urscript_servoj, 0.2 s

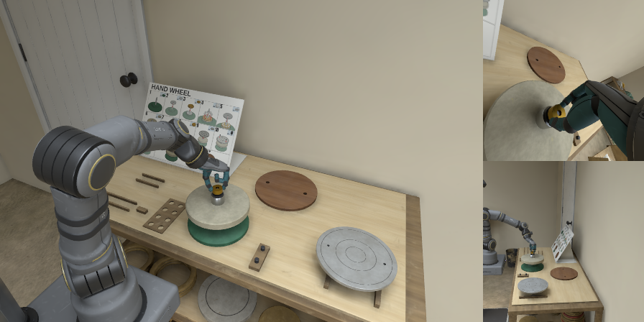R joints -55 -14 -51 126 -55 53 85, 420 -81 154, 0 -1 -100, 62 -78 0, 14, tips 14 21 105, 13 56 105, 5 37 53. Torso joints 451. Base. Camera -189 -418 701, 77 33 -55, 41 -91 2
servoj([-0.9656, -0.2509, -0.8943, 2.2031, -0.9583, 0.9246, 1.4904])
rq_move(212)
set_thumb([0.014, 0.021, 0.105])
set_index([0.013, 0.056, 0.105])
set_middle([0.005, 0.037, 0.053])
set_torso([0.451])
set_base([0.000, 0.000, 0.0000])

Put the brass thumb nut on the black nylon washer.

servoj([-0.9566, -0.0435, -0.8898, 2.0771, -0.7768, 1.0730, 1.7113])
rq_move(255)
set_thumb([0.016, 0.038, 0.100])
set_index([0.015, 0.041, 0.100])
set_base([0.000, 0.000, -0.0001])
